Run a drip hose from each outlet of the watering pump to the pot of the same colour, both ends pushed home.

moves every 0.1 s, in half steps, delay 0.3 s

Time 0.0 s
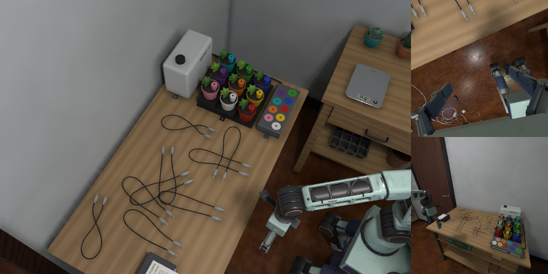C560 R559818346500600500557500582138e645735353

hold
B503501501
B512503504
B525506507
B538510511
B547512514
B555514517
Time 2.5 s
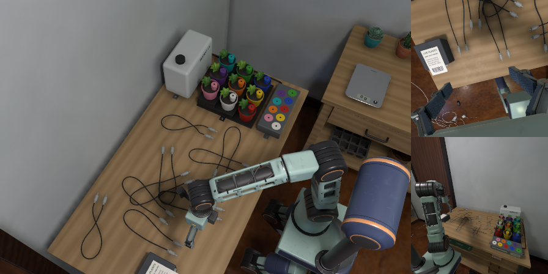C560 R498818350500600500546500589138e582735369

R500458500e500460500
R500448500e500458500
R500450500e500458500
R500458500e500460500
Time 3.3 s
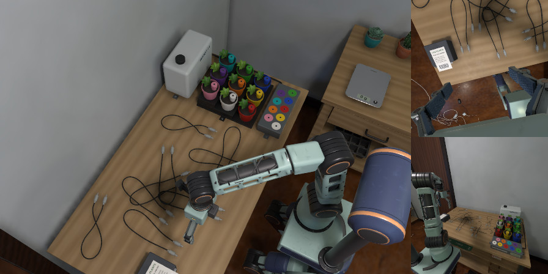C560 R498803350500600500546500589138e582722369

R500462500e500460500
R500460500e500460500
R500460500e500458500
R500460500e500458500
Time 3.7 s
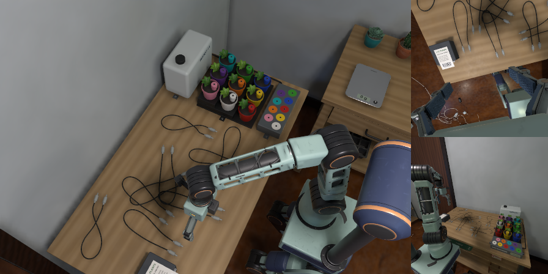C560 R498795350500600500546500589138e582714369

R500460500e500458500
R500458500e500458500
R500462500e500458500
R500468500e500458500
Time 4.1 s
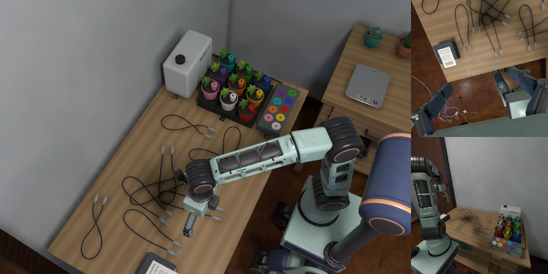C560 R498787350500600500546500589138e582705369

R500482500e498470501
hold
hold
hold
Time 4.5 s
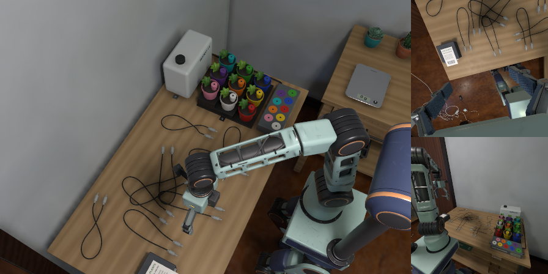C560 R498778350501600500546500589138e582696369

hold
hold
R504510514494510502460
R508526533488522503460
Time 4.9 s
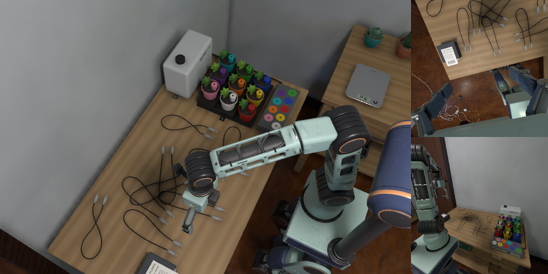C560 R498777350501600500546500589138e582694369

R514548563482532498460
R515568584477540487460
R513580595474544469460
R514582592474544457460
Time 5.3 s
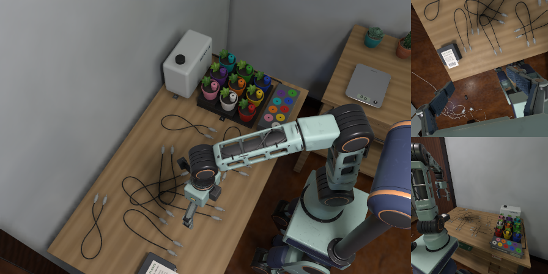C560 R499781355499600494555505583124e584693370

R514582592477544465460
R519580593482544481460
R525578591486544500464
R524578590487542513500
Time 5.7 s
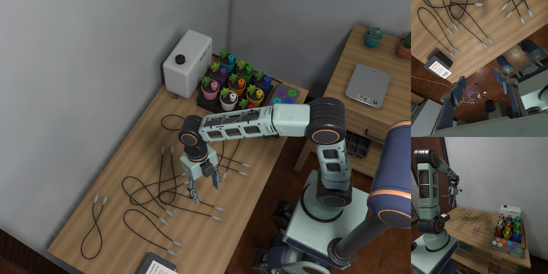C560 R502798375516595472580503560067e573697376

R525578591486542514500
R524580593484542508500
R521582592482540498500
R520582590479538490500
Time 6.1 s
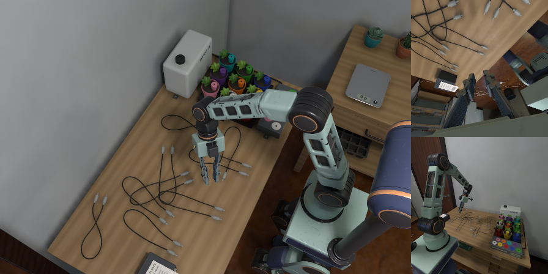C560 R507815394504590457595510530024e566701387

R521580589480536492500
R523580588480536499500
R524582585479534505500
R521586582479532505500
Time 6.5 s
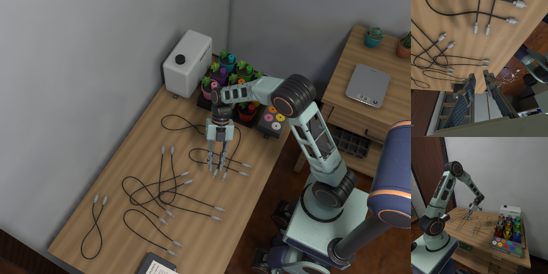C560 R512833414491582444600510498024e559710405

R516578567479528497500
R510570547480522492500
R502556521486514493500
R497540499491510494500
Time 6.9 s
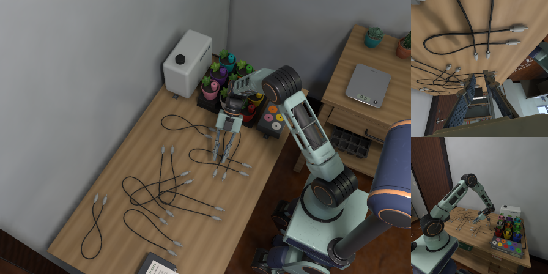C560 R517851433475572435596508472024e557728427

R497522495
hold
hold
hold
